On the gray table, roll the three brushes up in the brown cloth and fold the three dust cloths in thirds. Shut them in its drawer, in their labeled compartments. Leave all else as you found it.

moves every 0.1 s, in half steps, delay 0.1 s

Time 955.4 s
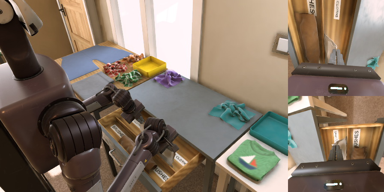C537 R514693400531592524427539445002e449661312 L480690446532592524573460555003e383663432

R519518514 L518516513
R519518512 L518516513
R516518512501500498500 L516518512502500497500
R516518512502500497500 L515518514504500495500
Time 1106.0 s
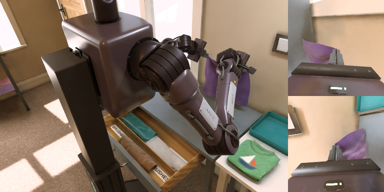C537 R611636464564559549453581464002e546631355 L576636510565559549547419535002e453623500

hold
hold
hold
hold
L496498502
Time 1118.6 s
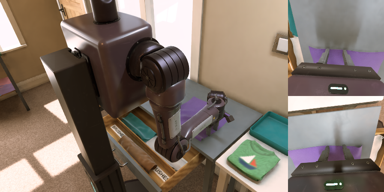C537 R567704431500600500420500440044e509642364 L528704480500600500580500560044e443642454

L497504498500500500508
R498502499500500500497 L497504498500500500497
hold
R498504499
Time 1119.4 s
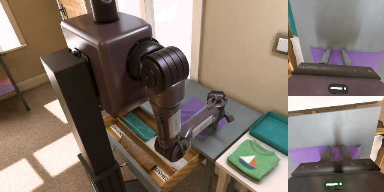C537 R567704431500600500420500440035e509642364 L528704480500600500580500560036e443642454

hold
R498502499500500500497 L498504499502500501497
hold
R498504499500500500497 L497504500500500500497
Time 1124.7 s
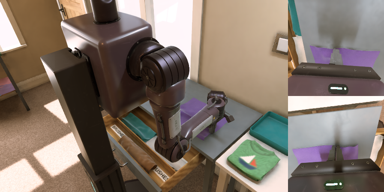C537 R567704431500600501420501440003e509642364 L528700479500600500580500560005e443642453

L498492499500500500534
L500494500
L501494498
L500494497
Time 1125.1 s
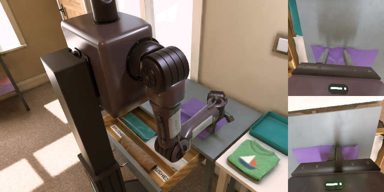C537 R567704431500600501420501440003e509642364 L528699479500600500580500560046e443642453

L500492497
L498494499
L500494500
hold
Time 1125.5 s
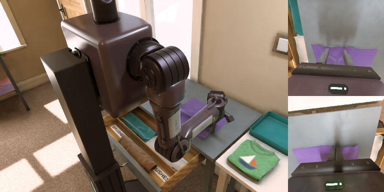C537 R567704431500600501420501440003e509642364 L528697479500600500580500560046e443642452

hold
hold
L498504496500500500507
L496508492
L494510491
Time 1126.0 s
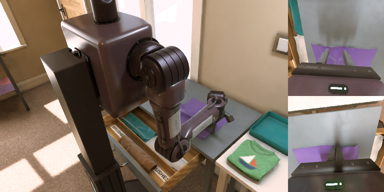C537 R567704431500600501420501440003e509642364 L528698479500600500580500560046e443642452

L495510494
L495510496498500499500
L498510499
L498510499
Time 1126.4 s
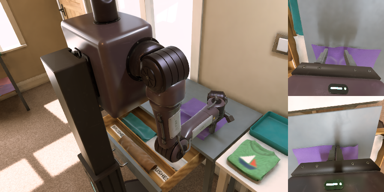C537 R567704431500600501420501440003e509642364 L528700478500600500580500560053e442642452

L498510499
L498510499
L500508500
hold
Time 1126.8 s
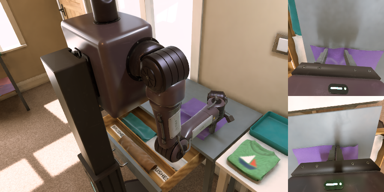C537 R567704431500600501420501440003e509642364 L528702478500600500580500560053e442642453

hold
L500500497
hold
L498500499
hold
L500504500
L500506500
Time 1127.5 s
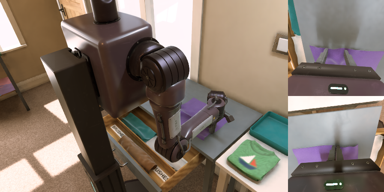C537 R567704431500600501420501440003e509642364 L528703478500600500580500560053e442642453

L498504499
L498504499
L498506499
hold
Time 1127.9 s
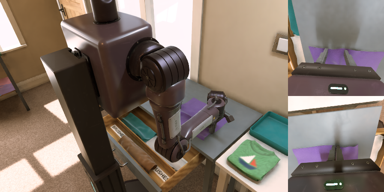C537 R567704431500600501420501440003e509642364 L528704478500600500580500560053e442642453

hold
L498504499
hold
hold
L498504499500500500497
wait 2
L498504499500500500497
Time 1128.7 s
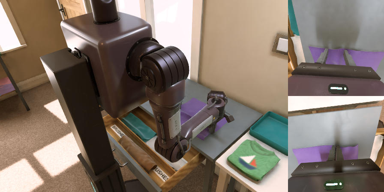C537 R567704431500600501420501440003e509642364 L528704478500600500580500560050e442642453

hold
L498504499500500500497
hold
L498504499500500500497
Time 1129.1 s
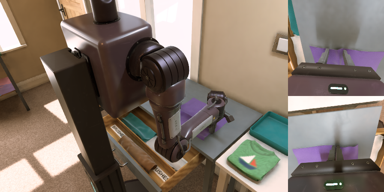C537 R567704431500600501420501440003e509642364 L528704478500600500580500560045e442642453

hold
L498504499500500500497
hold
L498504499500500500497
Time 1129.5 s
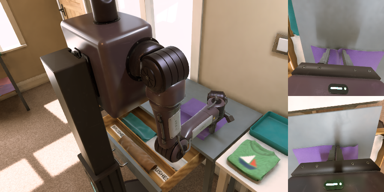C537 R567704431500600501420501440003e509642364 L528704478500600500580500560040e442642453

hold
L498504499500500500497
hold
L497504498500500500497
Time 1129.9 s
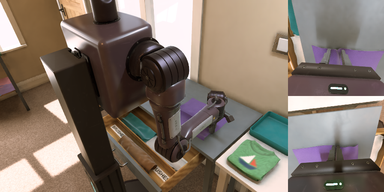C537 R567704431500600501420501440003e509642364 L528704478500600500580500560034e442642454

hold
L498504499500500500497
hold
L498504499500500500497
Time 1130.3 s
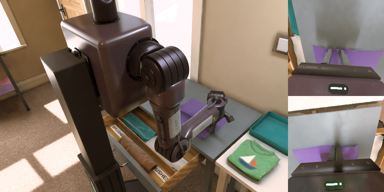C537 R567704431500600501420501440003e509642364 L528704478500600500580500560028e442642453

hold
L498504499500500500497
hold
L498506499502500501497
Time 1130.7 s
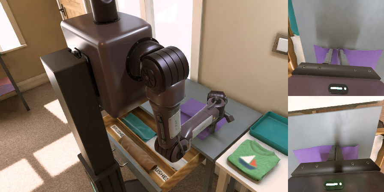C537 R567704431500600501420501440003e509642364 L528704478500600500580500560023e442642454

hold
L497504498500500500497
hold
L497504500500500500497
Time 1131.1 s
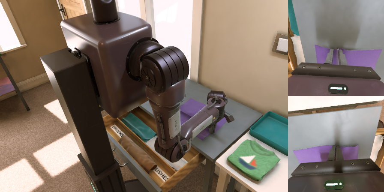C537 R567704431500600501420501440003e509642364 L528704478500600500580500560017e442642454

hold
L498504499500500500497
hold
L497504498500500500497
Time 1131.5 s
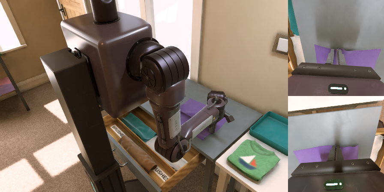C537 R567704431500600501420501440003e509642364 L528704478500600500580500560013e442642454

hold
L497506498500500500497
hold
L497504500500500500497
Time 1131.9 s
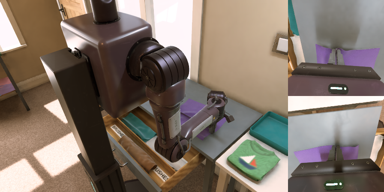C537 R567704431500600501420501440003e509642364 L528704478501600500580499560004e442642454

hold
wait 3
L498506499500500500508
hold
L497504500
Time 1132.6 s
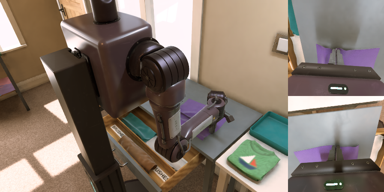C537 R567704431500600501420501440003e509642364 L528704478501600500580499560002e442642454

hold
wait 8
R497506498500500500505 L498506499500500500505
hold
hold
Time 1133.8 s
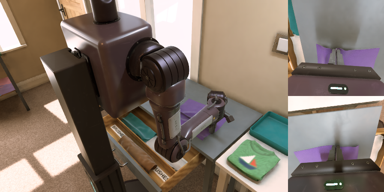C537 R567704431500600501420501440003e509642364 L528704478501600500580499560003e442642454

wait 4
R498482499502500497500 L499482502502502497500
R500458500504500491500 L502458504508502493500
R500444503506500489500 L504444505510500490500
R499442502507500490500 L502444507508500489500
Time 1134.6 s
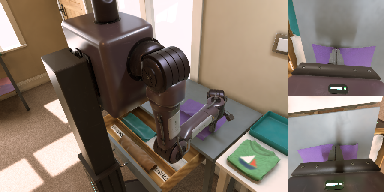C537 R568698431505600503420506440002e507643362 L529698478504600504580495560003e439643454

R500444503510500487500 L507444508510500487500
R504448505511500486500 L508446509510500487500
R508448506511500486500 L508448509511500486500
R507446508511500486500 L508448509511500486500
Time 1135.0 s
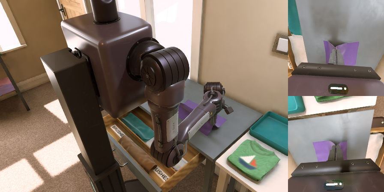C537 R568686432514598510421517441002e504642358 L530686480514598511579483559003e435642456

R505446506511500486500 L508448509511500486500
R504448505511500486500 L508446509511500486500
R506450505511500486500 L508448509511500486500
R506450505511500486500 L508450506511500486500
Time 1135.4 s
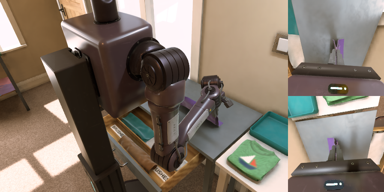C537 R570674434525595518424531443002e505642353 L533674482525595519576469557003e432642461

R505450506511500486500 L508452506512500484500
R506450505512500484500 L508450506512500484500
R506452505512500484500 L508450506511500486500
R505456506510498487500 L506454505510500487500
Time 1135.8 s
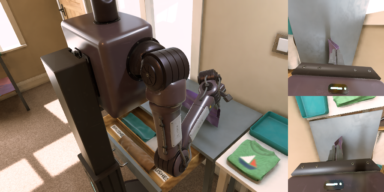C537 R572664435536590526428544446002e509641347 L535664484535590527572456554003e429640469

R503472502506498492500 L503472502506500492500
R500490500
hold
hold
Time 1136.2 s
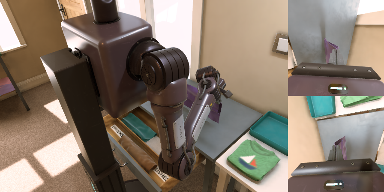C537 R572659436540587529431549447002e511641346 L535659485539587530570451552003e429639472

R498498499 L498498499
hold
hold
B496500500
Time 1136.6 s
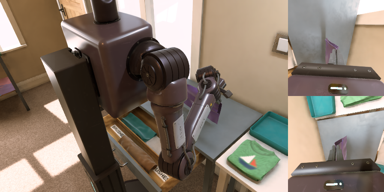C537 R572659436539587529431549447002e510641346 L536659485539587530570451552003e429639472

B487500500
B475500501
B462500501
B452499502
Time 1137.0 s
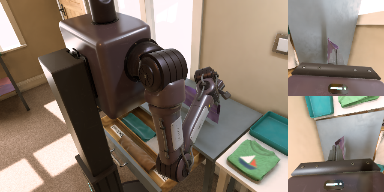C537 R569659433539587529431549447002e506641343 L532659482539587530570451552003e424639469

B444499502
B440500502
B437500502
B438499502
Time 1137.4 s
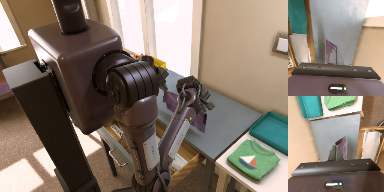C537 R549659418539587530431549447002e487641328 L511659467539587530569451552003e405639454

B441499502
R500500500 B447500501
B455500501
B466500501
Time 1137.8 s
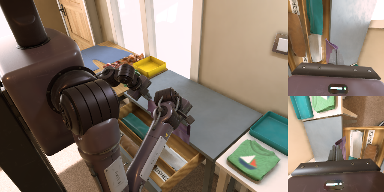C537 R526659401539587530432549446002e464641310 L488658450539587531569450553003e381639435

B477500501
B490500500
hold
hold
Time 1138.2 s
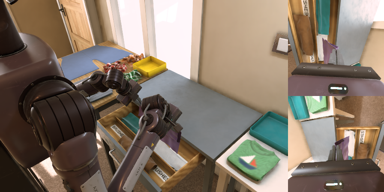C537 R519658397539587530432550446002e459641307 L481658445539587531569450553003e376639431

hold
hold
hold
hold
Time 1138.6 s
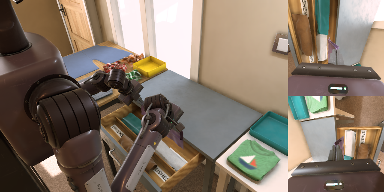C537 R520659397539587530432549446002e459641306 L482659446539587531569451553003e376639432

hold
hold
hold
hold
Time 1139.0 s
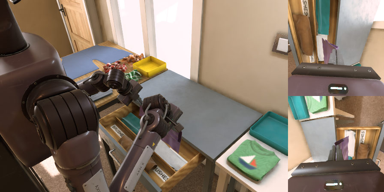C537 R520659397539587530432549446002e459641307 L482659445539587531569451553003e376639431

hold
hold
hold
hold
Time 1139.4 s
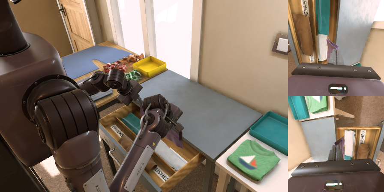C537 R520659397539587530432549446002e459641307 L482659445539587531569451553003e376639431

hold
hold
hold
hold
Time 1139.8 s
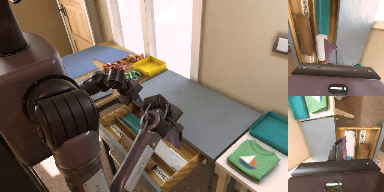C537 R520659397539587530432549446002e459641307 L482659445539587531569451553003e376639431

hold
hold
hold
hold
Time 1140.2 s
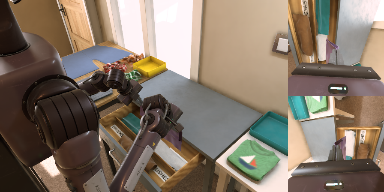C537 R520659397539587530432549446002e459641307 L482659445539587531569451553003e376639431

hold
hold
hold
hold
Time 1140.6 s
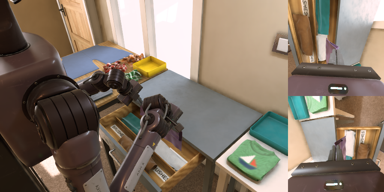C537 R520659397539587530432549446002e459641307 L482659445539587531569451553003e376639431

hold
hold
hold
hold
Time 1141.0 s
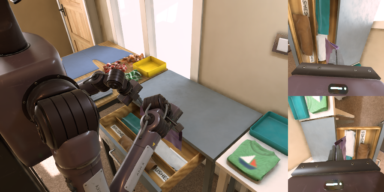C537 R520659397539587530432549446002e459641307 L482659445539587531569451553003e376639431

hold
hold
hold
R498506499e500508503 L498506499e503508500
R498520499e500522503 L498520499e503522500
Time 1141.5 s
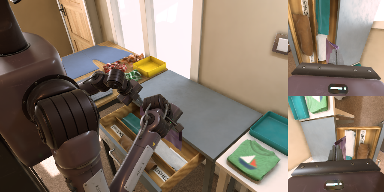C537 R520659397539587530432549446002e459641307 L482659445539587531569451553003e376639431

R498534499e502536501 L498534499e503536500
R498546499e505540496 L498546499e500540503
R498552499e508538493 L498552499e497538508
R498546499e505538496 L498546499e498538506
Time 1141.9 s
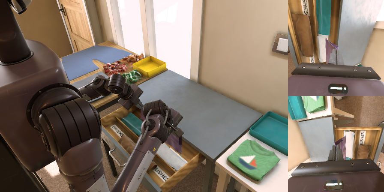C537 R520666397539587530432549446002e460647306 L482666445539587531569451553003e376646432

R497538500e500540503 L498540499e501540498
R497536500e499540504 L498536499e502542497
R498536499e499542504 L497536498e502542497
R500528497e494544511 L497528498e506544492
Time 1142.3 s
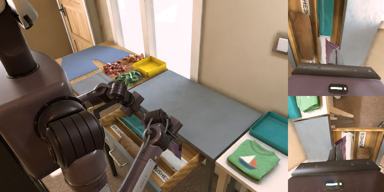C537 R520677397539587530432549446002e460658305 L482677445539587531569451553003e375657432

R498512499e493532512 L497514500e507532491
Le504512495
L498498499
R498500499
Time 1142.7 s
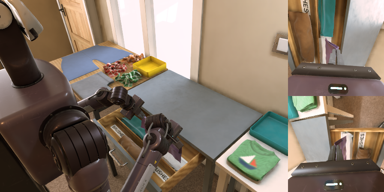C537 R520680397539587530432549446002e459662307 L482680445539587531569451553003e376661431

hold
hold
hold
hold
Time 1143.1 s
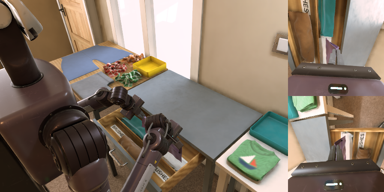C537 R520680397539587530432549446002e459662307 L482680445539587531569451553003e376661431

hold
hold
R493508492 L495508494
R488516486499502502500 L491518488499500502500
R486518482 L488522486499502502500
